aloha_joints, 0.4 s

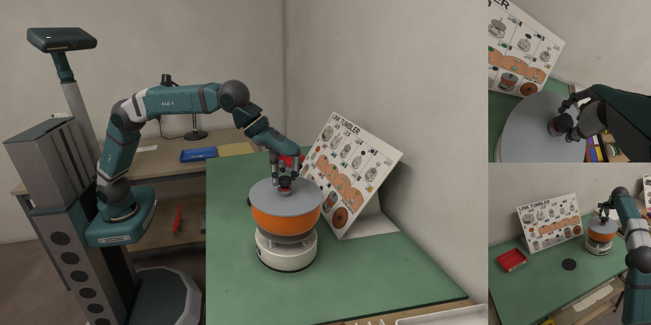R joints 29 26 60 57 0, 637 -298 237, 0 0 -100, 88 -48 0, 8, tips -4 31 124, 34 63 125, 6 45 70. Torso joints 413. Camera 519 -873 575, 3 90 -44, 99 -7 -8
[0.500, 0.459, 1.043, 0.992, 0.000, 0.08, -0.004, 0.031, 0.124, 0.034, 0.063, 0.125, 0.006, 0.045, 0.070, 0.413]

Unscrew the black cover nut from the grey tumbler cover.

[0.500, 0.459, 1.044, 0.991, 0.000, 0.24, 0.016, 0.021, 0.124, 0.014, 0.073, 0.125, 0.006, 0.045, 0.070, 0.413]
